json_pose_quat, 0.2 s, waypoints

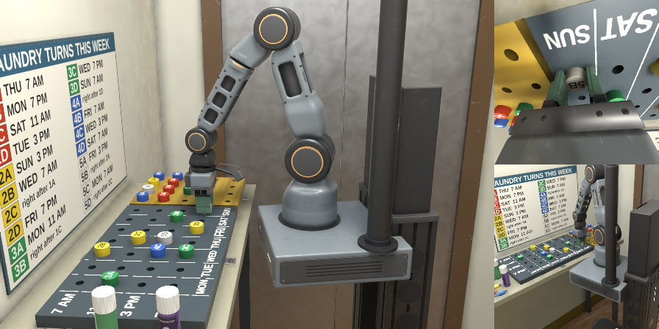R 323 -102 38, 0 0 -100, 19 98 0, 32. Base. Camera 328 1158 540, -9 -95 -29, -99 10 -2
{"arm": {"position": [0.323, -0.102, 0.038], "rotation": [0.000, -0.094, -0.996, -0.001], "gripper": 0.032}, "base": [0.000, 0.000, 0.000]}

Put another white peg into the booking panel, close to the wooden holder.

{"arm": {"position": [0.323, -0.102, 0.031], "rotation": [-0.001, -0.095, -0.996, -0.001], "gripper": 0.022}}
